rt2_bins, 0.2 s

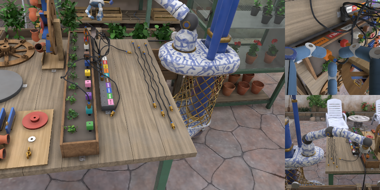R 607 -184 174, 11 66 -74, 60 55 58, 26, tips 0 -21 133, 18 11 133, -19 10 132. Base. Camera 699 1331 805, -22 -74 -63, -97 21 9

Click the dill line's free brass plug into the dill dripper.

0 108 142 115 118 175 101 208 128 128 128 128 128 128 128 128 128 128 128 128
